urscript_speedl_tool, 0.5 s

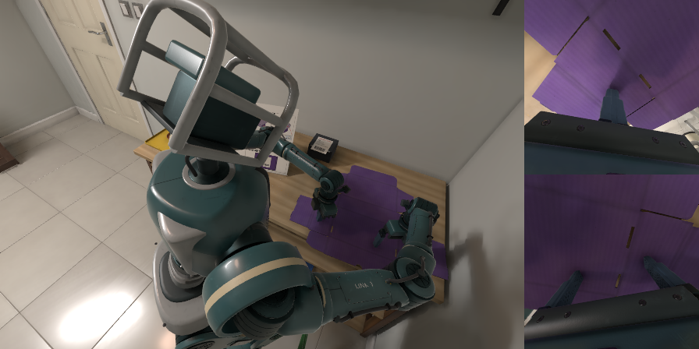R 489 761 419, 0 100 1, 100 0 0, 110. L 243 761 525, 1 100 -1, 18 -1 -98, 0. Base. Camera 776, 2 71 71, 100 -3 0

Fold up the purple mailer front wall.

speedl(in_tool([0.000, -0.030, 0.001, 0.01, 0.00, 0.11]), a=5) # right
rq_move(0) # right
speedl(in_tool([-0.012, -0.028, -0.008, 0.00, 0.00, 0.11]), a=5) # left
rq_move(255) # left
set_base([0.000, 0.000, 0.000])
